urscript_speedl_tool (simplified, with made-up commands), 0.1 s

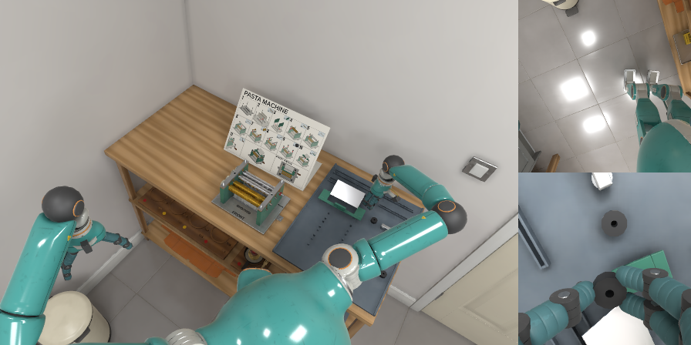R 528 1163 809, 0 100 0, -81 0 -59, 15, tips 0 -15 145, 12 17 146, -12 18 146. L -344 841 392, 0 100 0, 86 0 50, 126, tips 0 75 145, 12 -74 147, -12 -74 147. Base. Camera 1249, 5 78 63, 100 -6 0

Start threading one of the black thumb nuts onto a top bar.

right: speedl(in_tool([-0.126, 0.194, -0.038, 0.03, -0.08, -2.02]), a=5)
right: rq_move(255)
right: set_thumb([0.000, 0.000, 0.000])
right: set_index([0.000, 0.000, 0.000])
right: set_middle([0.000, 0.000, 0.000])
left: speedl(in_tool([0.000, 0.000, 0.000, 0.00, 0.00, 0.00]), a=5)
left: rq_move(0)
left: set_thumb([0.000, 0.000, 0.000])
left: set_index([0.000, 0.000, 0.000])
left: set_middle([0.000, 0.000, 0.000])
set_base([0.000, 0.000, 0.00])
